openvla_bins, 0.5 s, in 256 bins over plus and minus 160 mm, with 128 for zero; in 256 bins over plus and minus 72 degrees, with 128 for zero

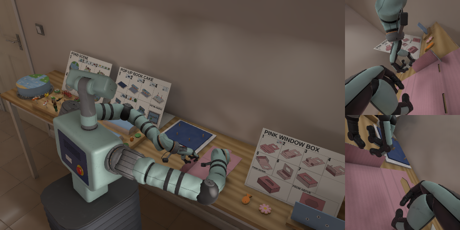R 226 272 1609, 8 80 59, 12 -60 79, 3, tips 14 26 90, 15 48 92, 5 36 63. L 103 241 1625, 39 73 56, -92 29 25, 4, tips 14 -27 91, 15 -52 92, 6 -36 61. Base. Camera 2043, -1 -83 -56

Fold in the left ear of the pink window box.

128 128 128 128 128 128 0 128 133 128 128 126 128 128 128 128 91 135 114 122 131 119 95 126 139 129 126 116 128 128 128 128 128 128 128
